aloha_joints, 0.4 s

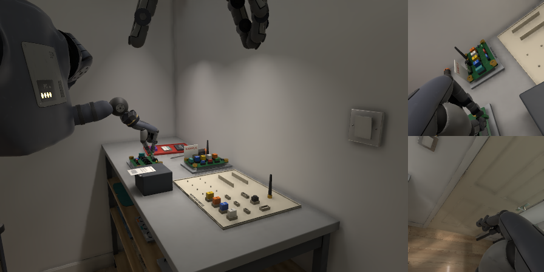R joints 118 73 -77 131 91 -95 58, 400 -270 454, 0 0 -100, 100 0 0, 96, tips 15 -12 123, 21 106 124, 4 106 125, -13 107 122, -28 104 102. L joints -50 24 55 125 47 -58 7, 243 550 111, 7 3 -100, -88 -47 -8, 0, tips 15 -35 124, 17 -50 125, 7 -45 63, -10 -42 56, -22 -42 51. Torso joints 820. Base. Camera 390 -574 414, 6 97 -21, 100 -6 0
[-0.865, 0.418, 0.960, 2.182, 0.827, -1.011, 0.116, 0.00, 0.015, -0.035, 0.124, 0.017, -0.050, 0.125, 0.007, -0.045, 0.063, -0.010, -0.042, 0.056, -0.022, -0.042, 0.051, 2.064, 1.281, -1.344, 2.294, 1.592, -1.659, 1.010, 1.00, 0.015, -0.012, 0.123, 0.021, 0.106, 0.124, 0.004, 0.106, 0.125, -0.013, 0.107, 0.122, -0.028, 0.104, 0.102, 0.820, 0.000, 0.000, 0.000]

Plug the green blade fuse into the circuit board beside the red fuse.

[-0.855, 0.320, 1.074, 1.964, 1.053, -0.924, -0.269, 0.00, 0.018, -0.050, 0.119, 0.018, -0.043, 0.122, 0.007, -0.045, 0.062, -0.011, -0.042, 0.056, -0.021, -0.041, 0.051, 2.064, 1.280, -1.344, 2.294, 1.592, -1.660, 1.011, 1.00, 0.015, -0.012, 0.123, 0.021, 0.106, 0.124, 0.004, 0.106, 0.125, -0.013, 0.107, 0.122, -0.028, 0.104, 0.102, 0.819, 0.000, 0.000, 0.000]
